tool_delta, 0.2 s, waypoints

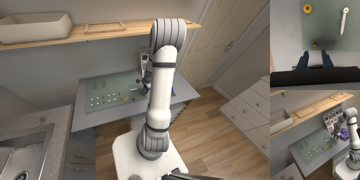R 97 637 531, -4 100 0, -39 -2 92, 35. Base. Head -21 50. Camera 705, 0 76 65, 100 0 0

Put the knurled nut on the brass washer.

R544497512502499459500 B500500500 E503498
